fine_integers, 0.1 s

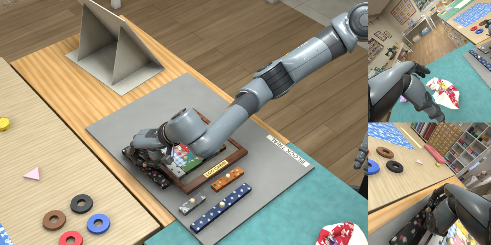R 654 -549 32, 1 -7 -100, 15 -99 7, 1, tips 17 32 107, 25 56 108, 6 44 70, -13 40 62. L 505 -30 287, 0 0 -100, -100 0 0, 96, tips 17 13 122, 29 -106 123, 6 -107 125, -18 -107 121. Camera 1352 80 1114, -58 -41 -70, -58 81 0
65403,-54906,3161,30633,2290,44,107,1682,3240,10678,2476,5584,10796,560,4411,7037,-1319,4014,6239,50489,-2955,28707,-22214,22213,6,9600,1684,1264,12196,2906,-10598,12349,560,-10690,12459,-1799,-10703,12099

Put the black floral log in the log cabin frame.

65290,-54729,4892,30602,2687,59,53,1804,3720,10505,2427,5044,10600,560,4410,6738,-1319,4014,5939,50466,-2942,28718,-22214,22210,-9,9600,1684,1264,12196,2906,-10598,12349,560,-10690,12459,-1799,-10703,12099
